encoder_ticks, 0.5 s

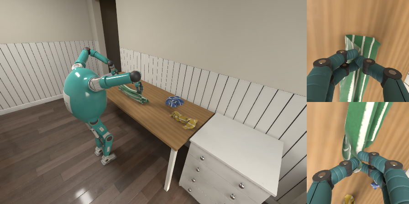R joints 101 78 -95 119 82 -65 46, 466 -254 990, 33 -1 -95, 90 32 31, 0, tips 0 -6 144, 12 7 146, -12 7 146. L joints 119 73 -118 117 -93 52 69, 475 239 992, 34 -1 -94, 94 3 34, 0, tips 0 4 143, 12 -8 146, -12 -3 143. Torso joints 487. Base. Camera -407 -1263 1666, 63 58 -52, 70 -72 5
3202,2934,962,3400,2984,1312,2575,0,0,-6,144,12,7,146,-12,7,146,3406,2874,705,3379,992,2639,2831,0,0,4,143,12,-8,146,-12,-3,143,487,0,0,2048

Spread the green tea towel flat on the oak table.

3239,2904,998,3293,3039,1277,2479,0,0,3,139,12,1,143,-12,-1,143,3430,2847,744,3262,1086,2680,2692,0,0,-3,139,12,0,142,-12,-1,142,487,0,0,2048
